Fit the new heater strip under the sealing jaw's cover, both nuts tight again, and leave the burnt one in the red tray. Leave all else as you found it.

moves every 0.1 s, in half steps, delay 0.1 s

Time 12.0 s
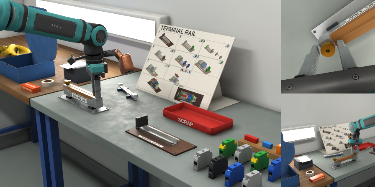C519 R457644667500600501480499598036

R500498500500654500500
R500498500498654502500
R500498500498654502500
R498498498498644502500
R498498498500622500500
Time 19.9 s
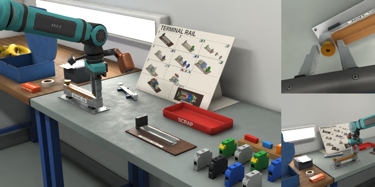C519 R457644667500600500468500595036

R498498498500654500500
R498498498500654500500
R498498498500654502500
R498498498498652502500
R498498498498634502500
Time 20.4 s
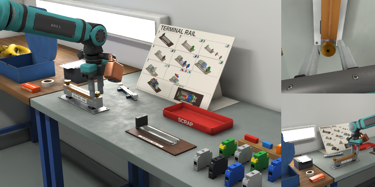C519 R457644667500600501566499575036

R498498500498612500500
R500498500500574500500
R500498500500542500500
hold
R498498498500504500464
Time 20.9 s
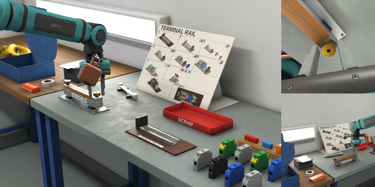C519 R457644667500600500599500514036

R498498498500500500500
hold
hold
R498496498500496500500
R498496498500462500500
R498496498500416500500
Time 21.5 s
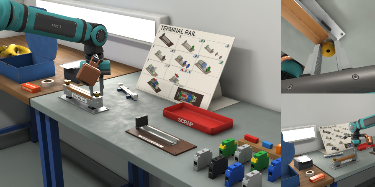C519 R457644667500600500599500512025

R498496498500378500500
R498496498500358500500
R498496498500350500500
R498496498500346500500
R498496498500346500500
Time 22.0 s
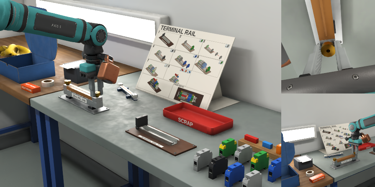C519 R457644667500600500566500575025

R498496498502346500500
R498496500502346500500
R498496500502346500500
R498496500502346500500
R498496500502346500500
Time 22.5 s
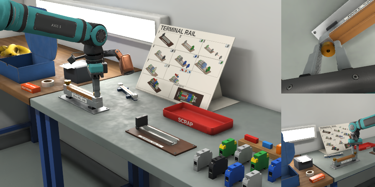C519 R457644667500600500468500595025

R498496500502346500500
R498496500502346500500
R498496500502346500500
R498496500502346500500
R498496502502346500500
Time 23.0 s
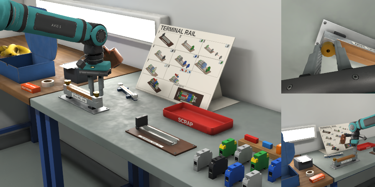C519 R457644667500600500402500520025

R496496502502346500500
R496496502502346500500
R496496502502346500500
R496496500502346500500
R496496500500346500500
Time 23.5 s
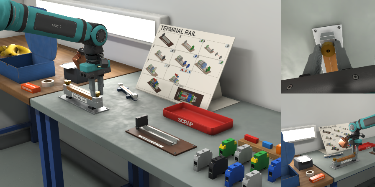C519 R457644667500600500434500425025

R496496500500346500500
R496496500500346500500
R496496500500364500500
R496496500500388500500
R496496500500426500500
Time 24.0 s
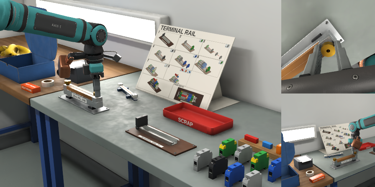C519 R457644667500600500531500405025

R496496498500458500500
hold
hold
hold
hold
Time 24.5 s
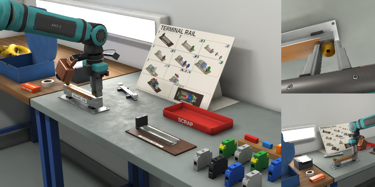C519 R457644667500600500560500420025

R498498498500500500500
hold
hold
hold
R498498498500500500500
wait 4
R498498498500500500511
hold
hold
hold
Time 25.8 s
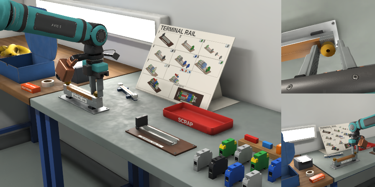C519 R457644667500600500561500420036

R498498500500520500500
R498496500500558500500
R496496500500598500500
R496496498500628500500
R496496498500642500500
R498498498502650500500
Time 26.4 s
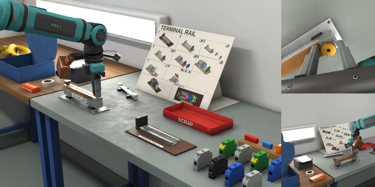C519 R457644667500600500524500403036

R498498498502652500500
R500498498502654500500
R498498498500654500500
R498498498500654500500
R498498498500654500500
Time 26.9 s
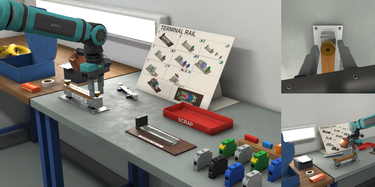C519 R457644667500600500429500429036

R498496498500654500500
R498496498500654500500
R498498500500654500500
R498498500500654500500
R500498500500654500500
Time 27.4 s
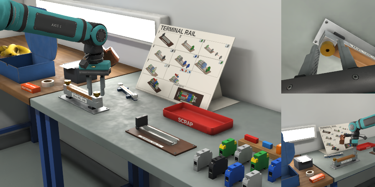C519 R457644667499600500403499526036

R500498498500654498500
R500498498500654498500
R498498498500654500500
R498498498500654500500
R498498498500654500500
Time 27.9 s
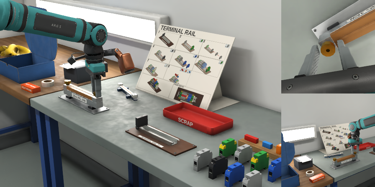C519 R457644667500600501474499597036

R498498500498654500500
R498496500498654500500
R498498500498654502500
R498498498500648502500
R498498498500630500500
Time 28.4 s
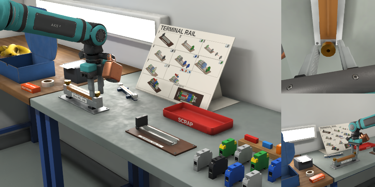C519 R457644667500600500571500571036

R498498498500602500500
R500498498500564500500
hold
hold
R498496500500504500464
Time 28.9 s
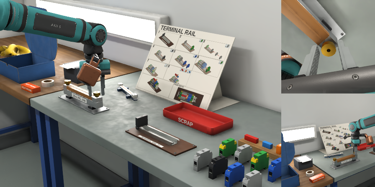C519 R457644667500600501599500513036

hold
R498496500500500500500
hold
R498498498500488500500
R498498498500448500500
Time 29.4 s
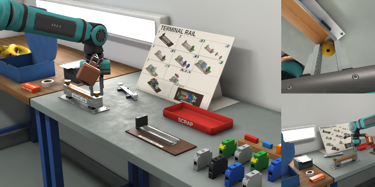C519 R457644667500600500599500511025

R498498498500404500500
R498496498500370500500
R498496498500354500500
R498496498500348500500
R498496500500346498500
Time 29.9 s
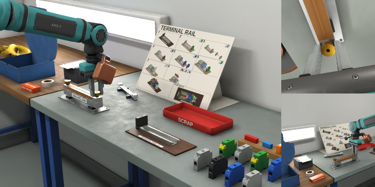C519 R457644667500600500576500565025

R498496500500346498500
R498496500502346500500
R498496500502346500500
R498496500502346500500
R498496500502346500500
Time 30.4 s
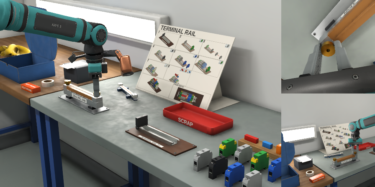C519 R457644667500600500482500598025

R498496500502346500500
R498496500502346500500
R498496500502346500500
R498496500502346500500
R498496500502346500500
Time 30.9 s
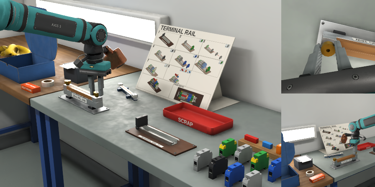C519 R457644667500600500406500534025

R496496500502346500500
R496496500502346500500
R496496500502346500500
R496496500500346500500
R496496500500346500500
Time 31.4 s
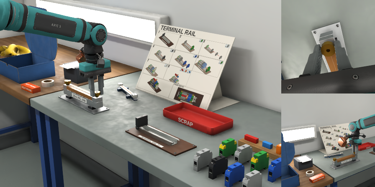C519 R457644667500600500424500435025

R496496500500346500500
R496496500500346500500
R496496500500350500500
R496496500500370500500
R496496500500398500500
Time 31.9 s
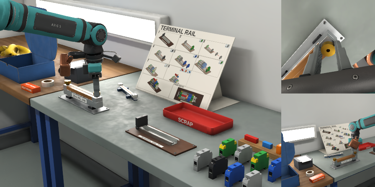C519 R457644667500600500517500402025

R496496500500436500500
hold
hold
hold
hold
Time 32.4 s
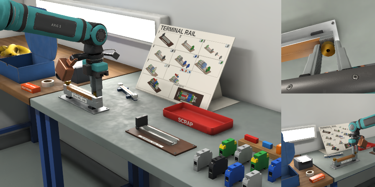C519 R457644667500600500560500420025

R498498498500500500500
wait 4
R498498498500500500500
hold
hold
hold
R498498498500500500511
hold
hold
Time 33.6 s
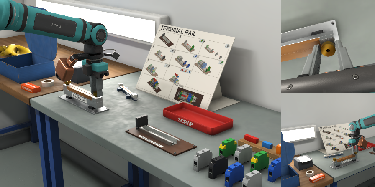C519 R457644667500600500560500420036

hold
R498498500500514500500
R498496500500554500500
R496496500500596500500
R498496498500630500500
R498496498500646500500
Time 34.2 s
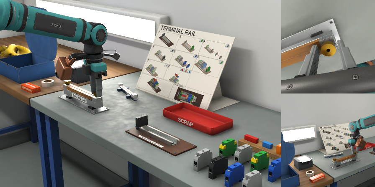C519 R457644667500600500542500409036

R498498498502652500500
R498498498502654500500
R498498498502654500500
R498498498500654500500
R498498500500654500500
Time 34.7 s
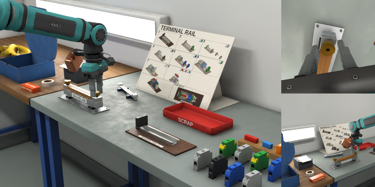C519 R457644667500600500445500416036

R498498500500654500500
R498498500500654500500
R498496498500654500500
R500496498500654500500
R500496498500654500500
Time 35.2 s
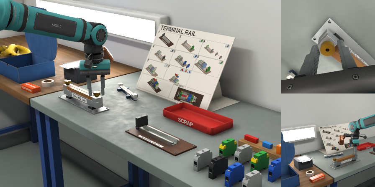C519 R457644667499600500400499506036

R498498498500654498500
R498498498500654498500
R498498498500654498500
R498498500500654500500
R498498500500654500500
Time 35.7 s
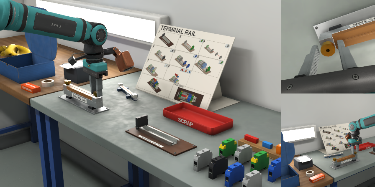C519 R457644667500600500455500589036

R498498500500654500500
R498498498500654500500
R498498498500654500500
R498498498500654502500
R500498498498648502500
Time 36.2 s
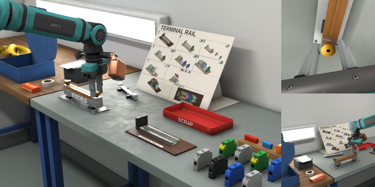C519 R457644667500600501555499584036

R500498498498628502500
R500498500498602500500
R498498500500564500500
hold
hold
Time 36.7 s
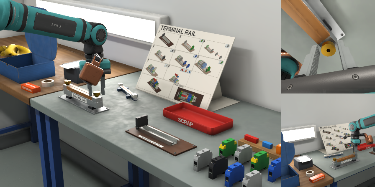C519 R457644667500600500599500517036

R498498498500502500464
R498498498500500500500
hold
hold
R498498498500490500500
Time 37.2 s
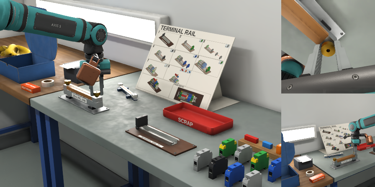C519 R457644667500600500599500512025

R498496498500450500500
R498496498500404500500
R498496498500368500500
R498496498500352500500
R498496498500348500500
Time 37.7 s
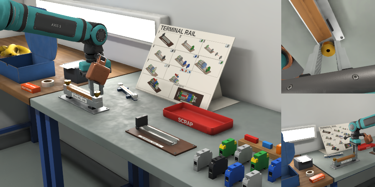C519 R457644667500600500587500549025

R498496498500346500500
R498496498500346500500
R498496500500346500500
R498496500502346500500
R498496500502346500500
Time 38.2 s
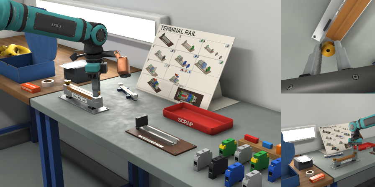C519 R457644667500600500502500600025

R498496500502346500500
R498496500502346500500
R498496500502346500500
R498496500502346500500
R498496500502346500500
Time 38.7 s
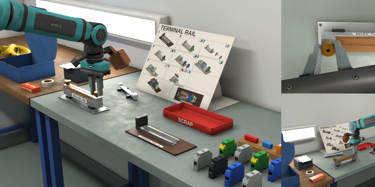C519 R457644667500600500415500552025

R498496500502346500500
R498496500502346500500
R496496500502346500500
R496496500502346500500
R496496500502346500500
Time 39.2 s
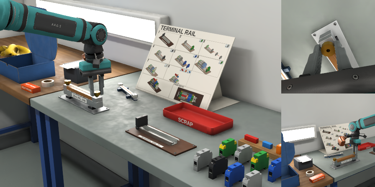C519 R457644667500600500412500452025

R496496500500346500500
R496496500500346500500
R496496500500346500500
R496496500500350500500
R496496500500370500500
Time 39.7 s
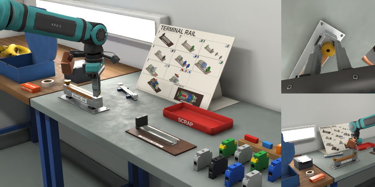C519 R457643667500600500497500400025

R496496500500398500500
R496492498500436500500
R496486498
hold
hold
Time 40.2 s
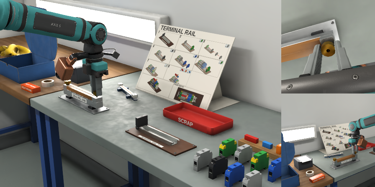C519 R457643667500600501559500419025

hold
hold
R500476498500508502500
R506458498500520502500
R524456496500552502500
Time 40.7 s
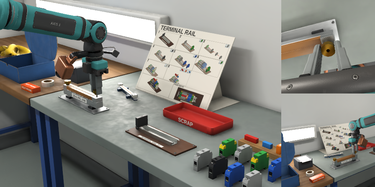C519 R457641667500600501559500419025

R544470497500584500500
R560484496498612500500
R568494495498626500500
R570496493500632500500
R568500493500634500500
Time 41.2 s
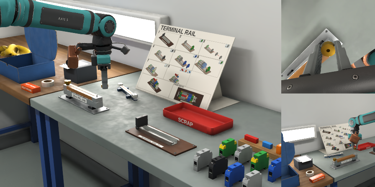C519 R467636667499600500501500400025

R562506494500634498500
R552516496500634498500
R540530497500634498500
R526540498500636498500
R514552497500636500500
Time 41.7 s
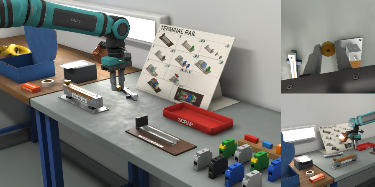C519 R478639666500600500421500438025

R506560498500636500500
R500566498500634500500
R498564500500628498500
R498558498500610498500
R498546500500588498500
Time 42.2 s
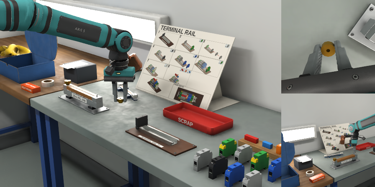C519 R479652666499600500403499524025

R498536498500556500500
R498528498
hold
R498508500
hold
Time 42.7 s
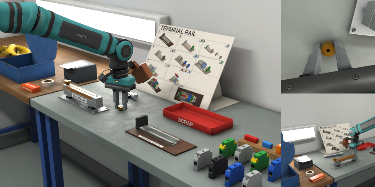C519 R479658666499600500415499553025

hold
R498498500
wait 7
R498496498500500500517
hold
hold
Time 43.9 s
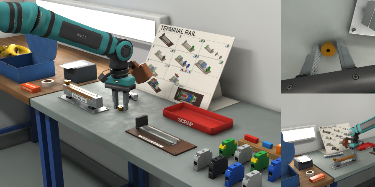C519 R479658666499600500415499553042

hold
R498498500
R498484500500508498500
R498462500500520498500
R496426498500536498500
R496394500500552500500
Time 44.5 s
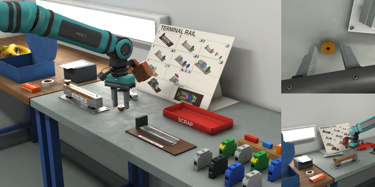C519 R479656666500600500418500558042

R477386514500566500500
R450398537500576500500
R418426562500580500500
R397452579500580500500
R388472588500578500500
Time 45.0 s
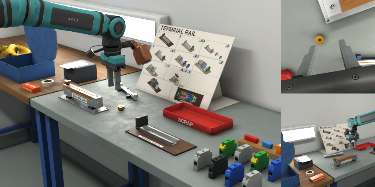C519 R472637672500600500453500588042

R382480592500576500500
R380484592502576502500
R380484592502574502500
R380484592502574502500
R380484592500574502500
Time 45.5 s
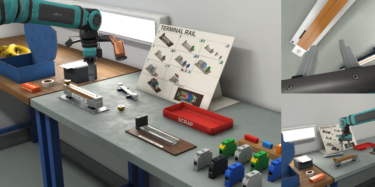C519 R449634690500600500503500600042

R382486592500574502500
R384488588500572502504
R401496577500566502500
R426510557500556502500
R454516535500540502500
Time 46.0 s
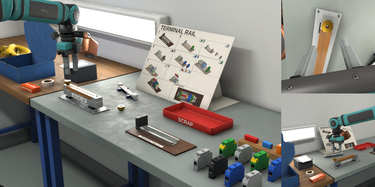C519 R428632707500600500549500587046

R477512518
hold
hold
hold
hold
R498522496500500500494
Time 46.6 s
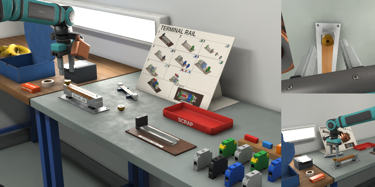C519 R423634710499600500560500580046

R498544496500498498492
R498560496
R498560498
R498542498
hold
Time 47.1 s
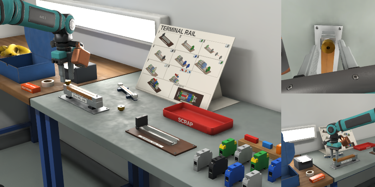C519 R423643710500600500559500580038

hold
R500500498502500500462
R500498498
hold
hold
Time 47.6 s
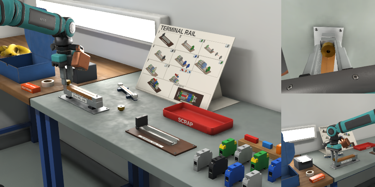C519 R423645710500600500559500580025

R500498498500494500500
R500498498500454500500
R500498498500408500500
R500498498500370500500
R500498498500354500500
R500498498500348500500
